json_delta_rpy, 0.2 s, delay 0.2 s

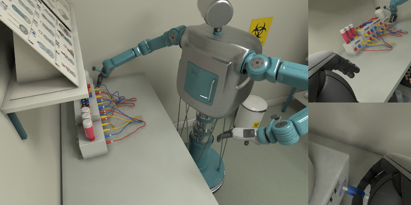R 398 -677 44, 52 3 -85, -44 -85 -30, 1, tips 17 34 106, 19 57 108, 7 45 62. L 291 327 249, -17 -34 -93, -64 76 -15, 96, tips 15 12 123, 21 -106 124, 4 -106 125. Base. Camera 954 572 978, -51 -58 -64, -75 66 0

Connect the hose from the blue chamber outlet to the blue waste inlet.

{"right": {"position": {"x": 3.3, "y": -1.1, "z": 0.8}, "rotation": {"roll": 0.0, "pitch": 0.1, "yaw": 0.5}, "grip": 0.00, "thumb": {"thumb_x": 1.5, "thumb_y": 8.6, "thumb_z": -8.5}, "index": {"index_x": 2.5, "index_y": -6.5, "index_z": -8.5}}}
